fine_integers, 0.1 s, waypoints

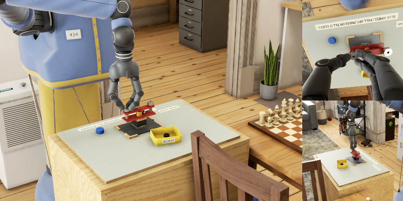R 704 -58 124, 1 -1 -100, 11 99 -1, 9, tips 0 -16 176, 15 16 178, -15 16 178. Camera 2249 -754 894, -81 42 -41, 47 88 -1
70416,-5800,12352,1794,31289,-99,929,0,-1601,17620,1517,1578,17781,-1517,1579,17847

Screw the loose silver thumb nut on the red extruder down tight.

70161,-5633,12197,10969,29395,-116,0,0,-1158,17463,1517,1485,17754,-1517,1290,17649
